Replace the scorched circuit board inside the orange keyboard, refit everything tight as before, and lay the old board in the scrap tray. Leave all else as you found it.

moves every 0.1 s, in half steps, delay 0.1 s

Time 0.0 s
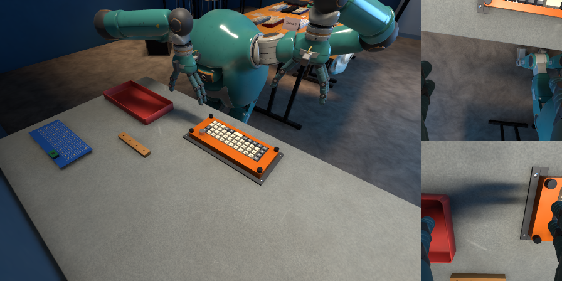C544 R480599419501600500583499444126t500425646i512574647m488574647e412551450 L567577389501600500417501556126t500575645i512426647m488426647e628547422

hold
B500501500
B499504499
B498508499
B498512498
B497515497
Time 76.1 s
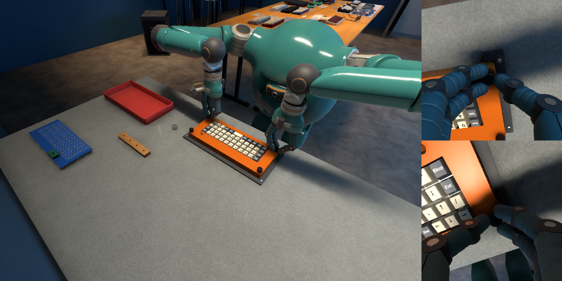C544 R503614409500600500457500590007t500489645i512510646m488514647e454565465 L556615365500600500557500418007t500511646i512486647m488489647e622546333

R497498501497612501500i500504500m500503500 L496498500500612500500t500504500i500497500m500495500
R499500502497614501500t500497500m500502499e499486506 L496500503502614501500i500497499e496508498
R498500504500616500500 L496500503502614501500i500498499
R498500504500616500500t500498500i500502500m500499499 L496500503500616500500t500502500i500501500
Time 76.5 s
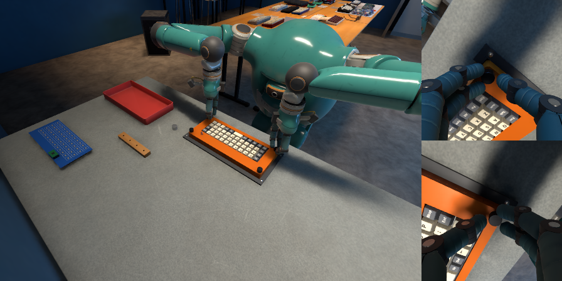C544 R503614409500600499528501596013t500486645i512514646m488517647e454563466 L555615365500600500488500401014t500515646i512483647m488485647e621548332

R498500504498616499500m500499500e500490509 L498502504500616500500
R500500504498616499500 L498500504500614500500
R500500504500618500500t500499500 L500500504500616500500i500501500e496508498
R500500504500616500500e503484504 L500500504500616500500
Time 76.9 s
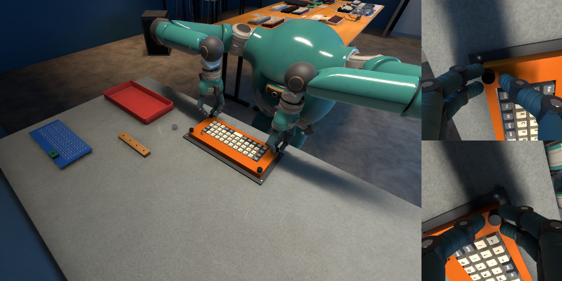C544 R502614410500600500596500529015t500484645i512516646m488516647e454560468 L554615366500600500411500455016t500517646i512484647m488484647e620551332

R503500504500616500500 L500500504500616500500
R503500504498616499500 L502500505500616500500e499508497
R504500502497616501500 L503500504502616501500
R504500502499616502500 L503500504502616501500e503504499
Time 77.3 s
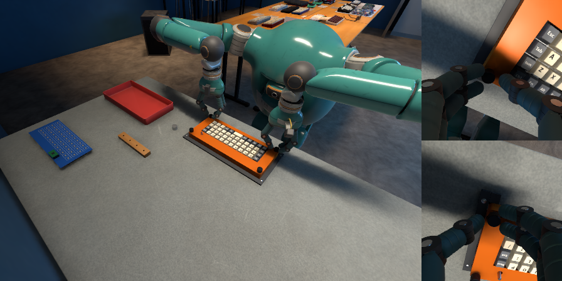C544 R503614411500600500583500445016t500483645i512516646m488516647e454557468 L555615367500600500408500540016t500517646i512484647m488484647e620553331

R504500500500618500500 L504500502500616500500
R503500499498618499500 L504500502500616500500
R503500499498616499500e504484500 L504502500500616500500
R503500499500616500500 L503500499500614500500e501510498
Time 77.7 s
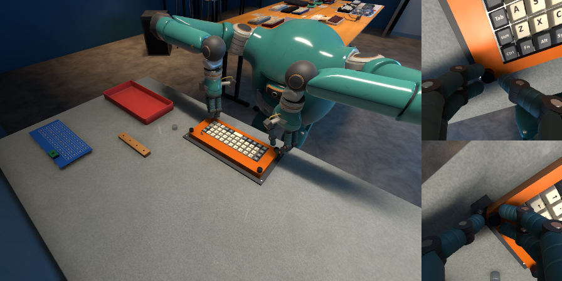C544 R503614411500600500510500400016t500483645i512516646m488516647e455555468 L555615367500600500472500596016t500517646i512484647m488484647e620555331

R504498497500616500500 L505500498500614500500
R504500497497616501500 L503500499500616500500e503504499
R501502498497616501500 L504500497501616498500
R501500498498616499500 L502498496502614501500
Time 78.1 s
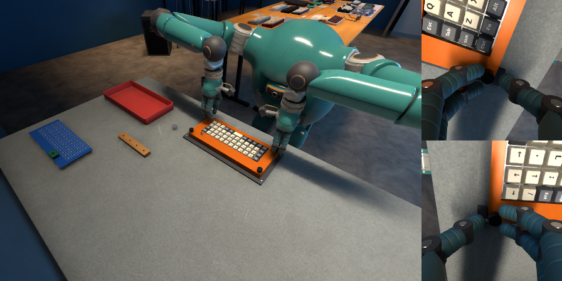C544 R504614410499600500430499429016t500483645i512516646m488516647e456552467 L556615367500600500556500583016t500517646i512484647m488483647e621557330

R500500496500618500500 L500500496502616501500e503510499
R500500496500616500500 L500502496500616500500
R499502497498616499500e504486502 L499502497500616500500
R496502498497608501500 L499504497500606500500
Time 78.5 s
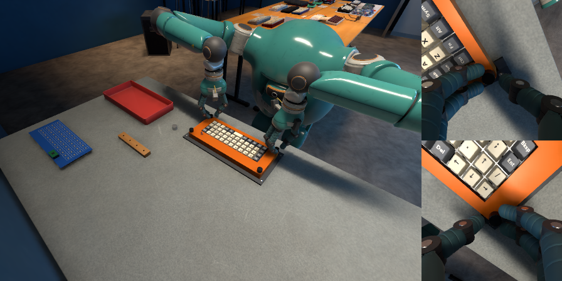C544 R504614410500600500400500509016t500483645i512516646m488516647e456551467 L556615366500600500599500510016t500517646i512484647m488483647e621560330

R498502499500568500500 L499504497500566500500
L498500499500524500500
R500500500500502500500 L500500500500504500500
hold
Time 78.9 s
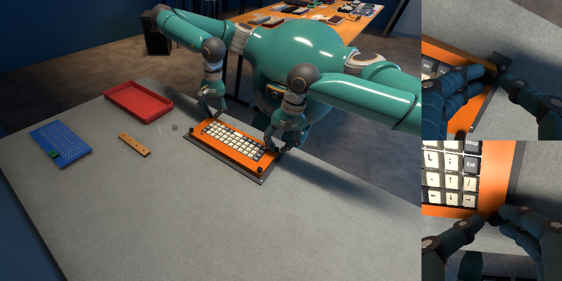C544 R504615409500600500412500548016t500483645i512516646m488516647e456550467 L556615366500600500595500470016t500517646i512484647m488483647e621561330

Rt500504500i500497500m500496500 Lt500495500i500505500m500505500
Ri500496500m500495500 Li500506500m500506500
Rt500504500i500496500m500495500 Lt500495500m500506500
Rt500504500i500496500m500497500 Lt500495500i500501500m500507500
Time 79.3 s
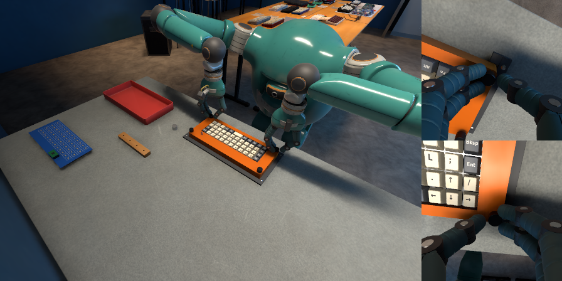C544 R504614410500600500412500548011t500486645i512514646m488514647e456550467 L556615366500600500595500470009t500513646i512487647m488487647e621561330

Rt500504500i500500501m500500499 Lt500497499i500503499m500503499
Rt500501500i500499500m500497499 Lt500494497i500506497m500505497
Rt500504498i500496498m500494498 L500500500t500492496i500508497m500506497
Rt500508496i500492497m500490497 Lm500506497
R500500500500492500500t500509495i500491496m500490496 L500498500500492500500t500492497m500507498
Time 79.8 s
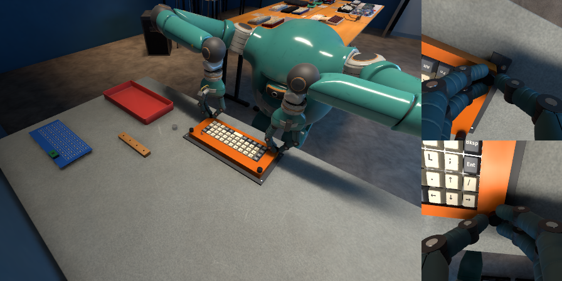C544 R504614410500600500412500548006t500489645i512512646m488512647e456550467 L556615366500600500595500470005t500511645i512488647m488489647e621561330

R500500500500452500500t500506497i500494498m500493498 L499498502500452500500e502490501
R501500503500408500500i500495498 L501498503500408500500
R501500503500388500500t500506498 L501498503498388499500
R501500503502382501500t500508497e497506501 L498500504498384499500e497488501
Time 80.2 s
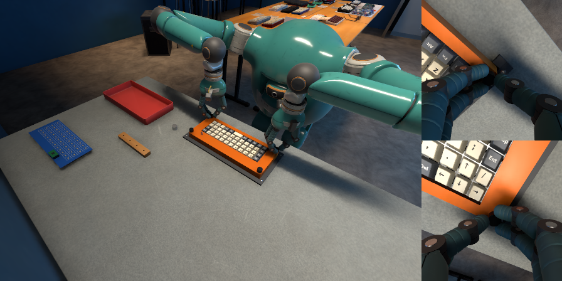C544 R504615410500600500400500492005t500489645i512511646m488511647e456552468 L556615366500600500596500527005t500511645i512489647m488489647e621559330

R499500502502384501500t500509497i500494498m500493497 L498500504500384500500t500491496i500508497m500508496
R499500502501382498500t500510496i500493498m500492497 L499498502500382500500t500489495i500509497m500509496
R497500501501384498500t500508497i500495498m500493497 L497500501500384500500e499490502
R497500501500384500500t500509496i500494498m500492497 L497500501500384500500
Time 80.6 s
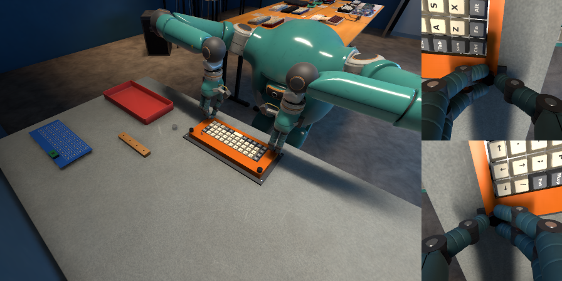C544 R504614411500600500443500418005t500489645i512510646m488511647e455554468 L556615367500600500541500591004t500511645i512489647m488490647e620557330

R497500501502382501500t500510496e497508501 L497498501500382500500
R497500501502382501500 L498500499498382499500
R496500498500384500500 L496500498498384499500e499486502
R496500498501384498500 L496498498500384500500
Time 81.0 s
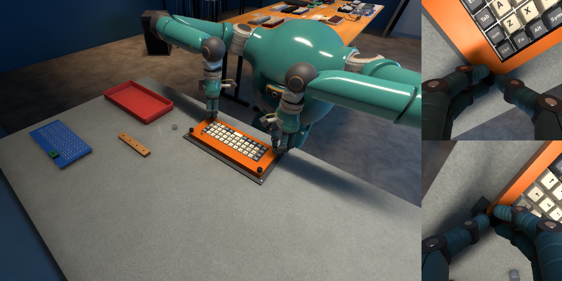C544 R503614411500600500528500404005t500489645i512510646m488510647e455556468 L555615367500600500454500589004t500511645i512489647m488490647e620555331

R497500496502384501500e499506497 L499498497500384500500
R497500496502382501500 L499500497500384500500
R499500497500382500500 L499500497498384499500e501486503
R500500496500384500500 L500498496498384499500
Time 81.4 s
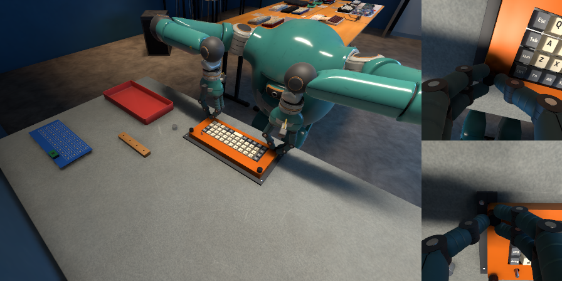C544 R502614410500600500592500461005t500489645i512510646m488510647e454559468 L555615366500600500402500522004t500511645i512489647m488490647e620552331

R500500496502384501500e501504494 L500498496500382500500
R500500496502384501500 L502500496500382500500
R502500496501384498500 L502498496500384500500e503488504
R502500496501382498500 L504500497500384500500
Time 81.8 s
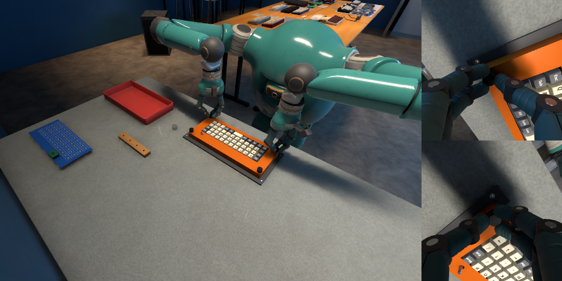C544 R502614410500600500589500546005t500489645i512510646m488510647e454560467 L555615366500600500422500438004t500511645i512489647m488490647e621550332

R504500497502384501500 L504500497498384499500
R504500497502384501500 L504498497498384499500e503486504
R504500497500384500500 L504500500500384500500
R504500500500382500500e498508499 L504500500500384500500
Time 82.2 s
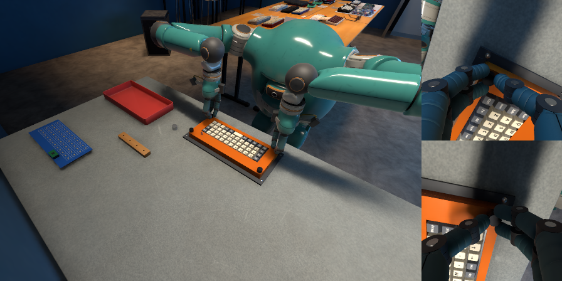C544 R503614409500600500520500598005t500489645i512511646m488511647e454563466 L555615365500600500499500400004t500511645i512489647m488490647e621548332

R504500500502384501500 L504498500500386500500
R504500500502392501500 L504498502500392500500e503488504
R502500501501434498500 L502500501500432500500
R500500500500476500500
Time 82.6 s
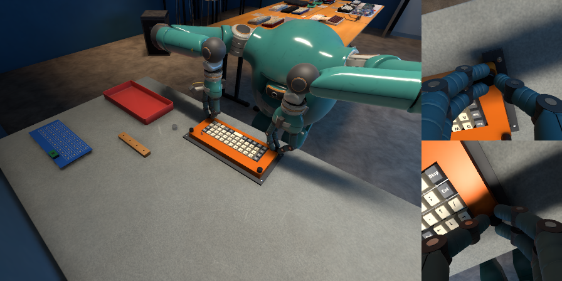C544 R503614409500600500450500587005t500489645i512511646m488511647e454565465 L556615365500600500565500424004t500511645i512489647m488490647e622546333

R500500500500496500500 Lt500491496i500507497m500507497
L500500500500500500500t500492497i500506498m500506498
hold
R500500500500502500500t500507497i500495498m500494498 Lt500494497i500505498m500504498
R500500500500506500500t500502499i500498499m500498499 L500498500500504500500t500498499i500502499m500502499
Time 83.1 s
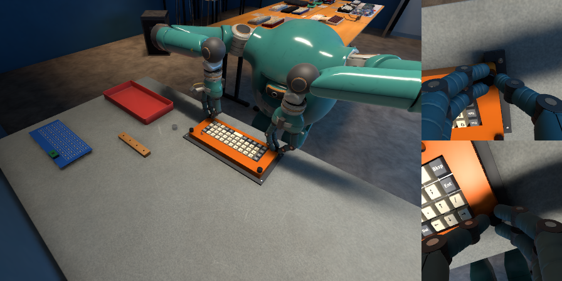C544 R503614409500600500448500586005t500489645i512511646m488511647e454565465 L556615365500600500566500425005t500511645i512489647m488490647e622546333

R500498500500516500500t500499500i500501500m500501500 L500498500500516500500t500501500i500499500m500499500
R498498499500554500500t500498500i500502500m500502500 L500496500500556500500t500502500i500498500m500498500
R498498499500594500500t500497500i500504500m500503500e500486504 L498496499500596500500t500503500i500497500m500497500e498502499
R497498501499612502500t500496500i500504500m500503500 L498498499500612500500t500504500i500496500m500496500
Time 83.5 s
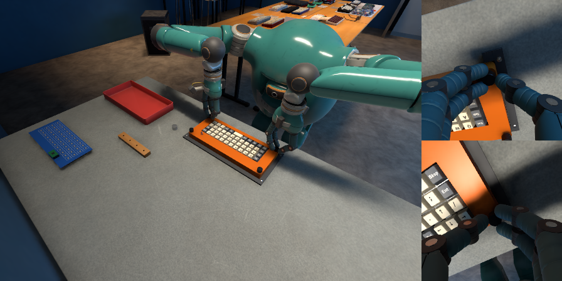C544 R503614409500600500467500594008t500488645i512512646m488513647e454565465 L556615365500600500550500413008t500513646i512487647m488488647e622547333

R497498501499616502500i500504500 L498500499500616500500m500496500
R497500501498616499500i500502500m500502500 L498502499500616500500
R497500501498616499500e500488509 L496500500500616500500e496506498
R496500503500616500500t500499500 L496500503500616500500
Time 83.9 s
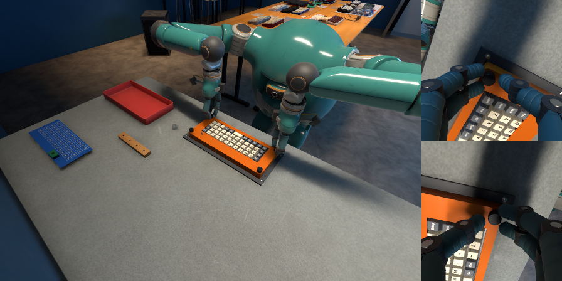C544 R503614409500600500559500580015t500484645i512516647m488516647e454561467 L555615365500600500456500410016t500517646i512484647m488484647e621549332

R498500504500616500500m500500499 L498498504500614500500i500500499m500500499
R498500504500616500500e501486507 L499500502502614501500e496506500
R498500504499614502500 L499502502502614501500
R501500503499616502500 L498500504500616500500
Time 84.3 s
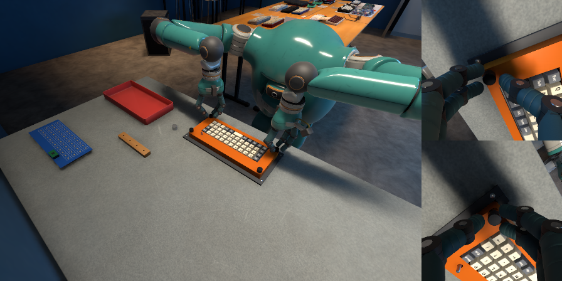C544 R502614410500600500600500506016t500483645i512516647m488516646e454559468 L555615366500600500403500475016t500517646i512484647m488484646e621551331

R503500504498616499500 L500500504500616500500
R501500503498614499500e502486505 L501500503500614500500e499510497
R501500503500616500500 L502500501500616500500
R504500502500616500500 L502500501500616500500e501506498
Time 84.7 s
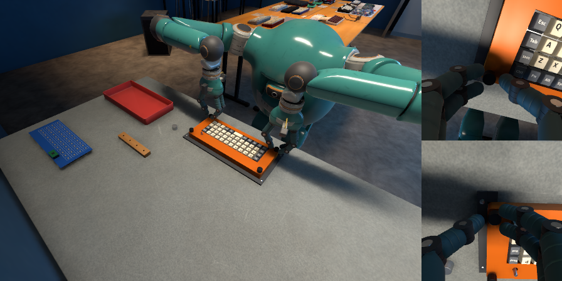C544 R502614410500600500576500435016t500483645i512516647m488516646e454557469 L555615366500600500413500550016t500517646i512484646m488484646e620553331

R504500502500614500500 L502500501502614501500
R504500502498616499500e504486502 L504500502502616501500
R504500500497616501500 L504500502500616500500
R503500499500614500500 L502500501500614500500e498506499
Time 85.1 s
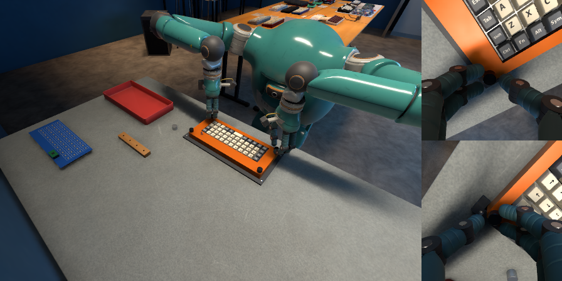C544 R503614411500600500487500401016t500483645i512516647m488516646e455554469 L555615367500600500494500600016t500517646i512484646m488484646e620556330

R503500499500614500500 L502500501500614500500
R502500496500616500500 L503500499500616500500
R502500496497616501500e503486499 L504500497500616500500e504508500
R502500496497614501500 L502500496502614501500
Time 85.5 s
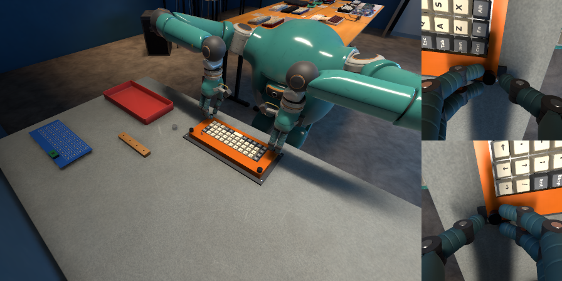C544 R504614410500600500416500446016t500483645i512516647m488516646e456552468 L556615367500600500573500568016t500517646i512484646m488484646e620558330

R501500498500616500500 L501500498502616501500
R499502497500616500500e504488497 L499502497500616500500e501508498
R500504496500608500500 L500504496500608500500
R501502498498568499500 L499502497500566500500
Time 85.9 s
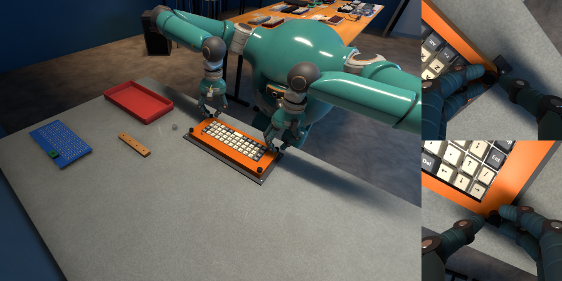C544 R504614410500600500405500530016t500483645i512516647m488516646e456550467 L556615366500600500599500489016t500517646i512484646m488484646e621560330

L500502500500524500500
hold
hold
hold
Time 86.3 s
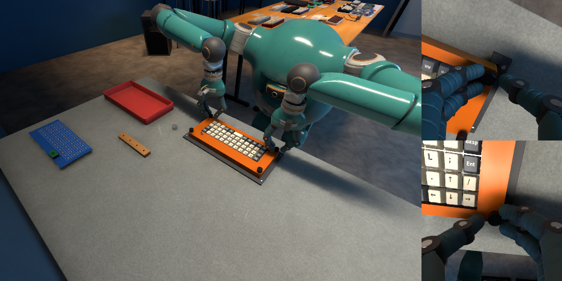C544 R504614410500600500412500548016t500483645i512516647m488516646e456550468 L556615366500600500595500470016t500517646i512484646m488484646e621561330

hold
hold
L500502500
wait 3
Rt500505500i500495500m500496500 Lt500494500i500505500m500504500
hold
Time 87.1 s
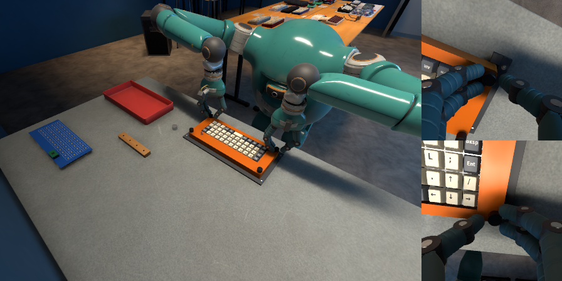C544 R504614410500600500412500548015t500484645i512515647m488516646e456550468 L556615366500600500595500470015t500516646i512484647m488484646e621561330

Rt500505500i500495500m500496500
Rt500505500i500499500m500496500 Lt500499499i500505500m500504500
Rt500499500m500498500 Lt500500499i500501500m500504500
Rt500504498i500496498m500498499 Lm500502500
Rt500507496i500492497m500495498 Lt500494498i500503498m500501499
Lt500490496i500506497m500503498
Rt500507497i500494498 Lm500504498
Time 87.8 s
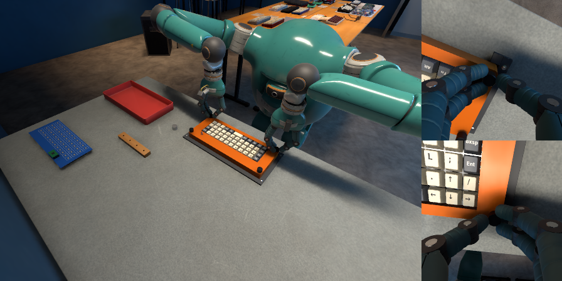C544 R504614410500600500412500548006t500489645i512512646m488512646e456550468 L556616366500600500595500470006t500512645i512488646m488488646e621561330

R500500500 Lt500492497i500506498
R500500500500474500500 L500500500500474500500
R499500502502428501500 L499500502500426500500t500492497m500505498e498488504
R501500503502396501500e498506499 L500498504500394500500
R501500503500386500500 L498498504498386499500i500506498
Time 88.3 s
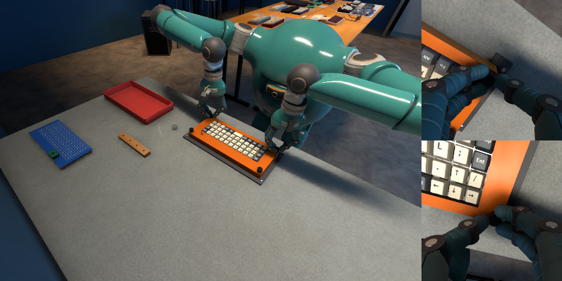C544 R504615410500600500401500514006t500489645i512511646m488511646e456551467 L556616366500600500600500506006t500511645i512489646m488489646e621559330

R499500502500384500500t500507497i500494498m500495498 L498500504500384500500t500491496i500508497m500506498
R498500504501382498500t500508497i500493498m500494498 L497500501500384500500t500490496
R497500501503382499500t500510496i500492497m500493497e496508503 L497500501500384500500m500507498
R497500501502384501500 L497498501498384499500
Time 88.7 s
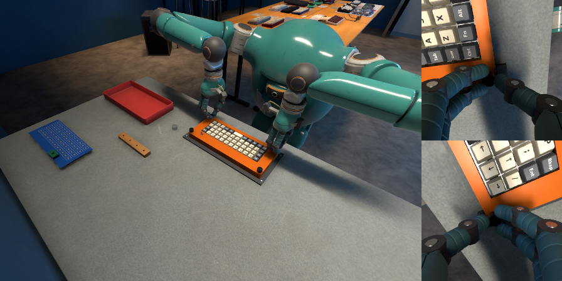C544 R504614411500600500427500432006t500489645i512511646m488511646e455553468 L556616367500600500559500581005t500511645i512489646m488489646e620558330

R497500501500384500500 L497500501500384500500e495486504
R497500501501384498500 L496500498500384500500
R497500501500384500500t500509497i500494498m500495498e498506504 L496498498500382500500
R496500498502382501500t500509496i500493497m500494497 L496500498500382500500
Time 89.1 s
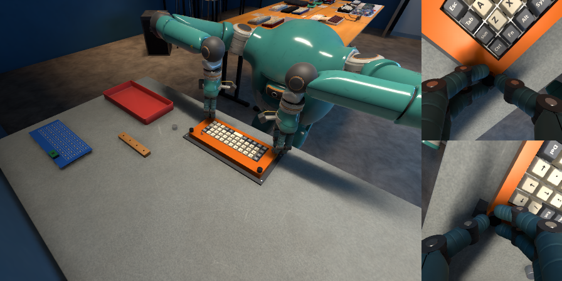C544 R503614411500600500506500400005t500489645i512511646m488511646e455556469 L555615367500600500475500597005t500511645i512489646m488489646e620555331

R496500498502384501500 L499500497500384500500
R497500496500384500500m500493497 L499500497500384500500e501490503
R499500497500382500500 L499500497498384499500
R499500497502384501500e500506496 L499500497498384499500
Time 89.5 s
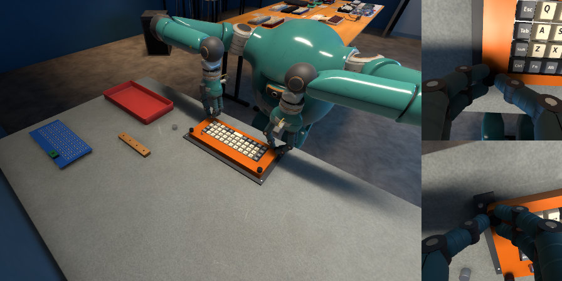C544 R502614410500600499581500441005t500489645i512511646m488511646e454558468 L555615366500600500409500542005t500511645i512489646m488489646e620553331

R500500496502384501500 L500500496500384500500
R502500496502384501500 L502500496500384500500e505486503
R502500496501382498500 L502500496500384500500
R502500496501382498500e499508497 L502500496500384500500
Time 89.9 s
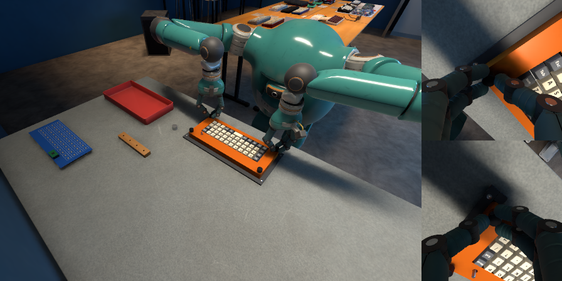C544 R502614410500600500597500526005t500489645i512511646m488511646e454561467 L555615366500600500410500457005t500511645i512489646m488489646e620551332

R504500497500384500500 L504500497500382500500
R503500499502384501500 L504500497500382500500
R503500499502384501500 L503500499500384500500e503490504
R503500499500384500500e499508497 L504500500500384500500
